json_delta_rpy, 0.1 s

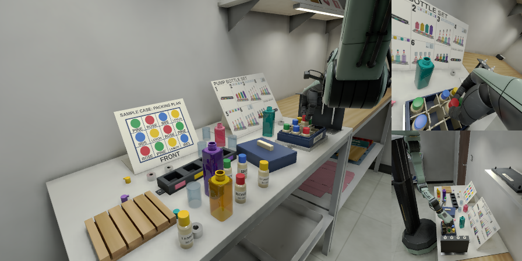R 547 -372 110, 6 13 -99, 90 -43 -1, 8, tips 19 36 148, 21 74 150, 8 53 76, -13 51 68. Base. Camera -136 324 378, 91 -26 -33, -30 -95 -7

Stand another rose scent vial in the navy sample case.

{"arm": {"position": {"x": 0.2, "y": -0.2, "z": -6.5}, "grip": 0.00}}
